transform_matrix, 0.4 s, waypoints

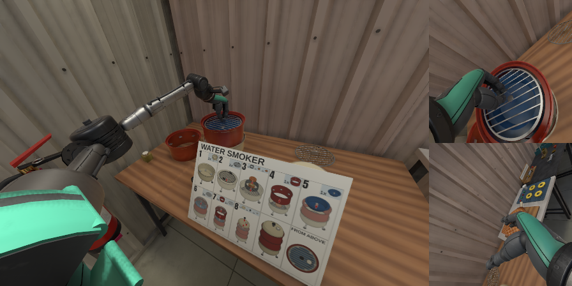R 469 -398 480, 86 48 -16, 46 -87 -18, 96, tips 15 -12 123, 21 106 124, 4 106 125, -13 107 122, -28 104 102. L 670 403 240, 7 3 -100, -100 5 -7, 0, tips 15 -41 124, 24 -53 125, 7 -54 125, -10 -43 56, -22 -42 51. Base. Head 35 26. Camera 155 53 526, 65 52 -56, 57 -82 -10
right matrix: 0.226 0.456 0.861 0.469 -0.082 -0.872 0.483 -0.398 0.971 -0.180 -0.159 0.480; gripper: 0.096; thumb: 0.015 -0.012 0.123; index: 0.021 0.106 0.124; middle: 0.004 0.106 0.125; ring: -0.013 0.107 0.122; little: -0.028 0.104 0.102
left matrix: -0.045 -0.997 0.070 0.670 -0.999 0.047 0.026 0.403 -0.029 -0.069 -0.997 0.240; gripper: 0.000; thumb: 0.015 -0.041 0.124; index: 0.024 -0.053 0.125; middle: 0.007 -0.054 0.125; ring: -0.010 -0.043 0.056; little: -0.022 -0.042 0.051
base: 0.000 0.000 0.000
head: 0.616 0.450

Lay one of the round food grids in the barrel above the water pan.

right matrix: 0.226 0.457 0.860 0.470 -0.082 -0.871 0.484 -0.398 0.971 -0.180 -0.160 0.480
left matrix: -0.045 -0.997 0.070 0.670 -0.999 0.047 0.025 0.403 -0.028 -0.069 -0.997 0.222; thumb: 0.016 -0.059 0.117; index: 0.021 -0.044 0.121; middle: 0.006 -0.045 0.120; ring: -0.011 -0.043 0.056
